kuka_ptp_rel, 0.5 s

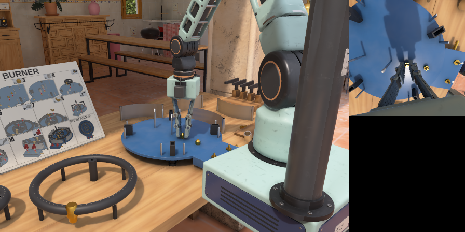R joints 26 33 16 115 -16 34 -123, 460 -93 65, 0 0 -100, -82 -57 0, 14. Torso joints 379. Base. Camera -264 520 462, 73 -59 -34, -62 -78 0

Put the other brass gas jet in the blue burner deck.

PTP_REL {A1 -11.95, A2 -0.84, A3 -14.48, A4 -0.27, A5 14.56, A6 -0.55, A7 49.34}
GRIP(0.0)
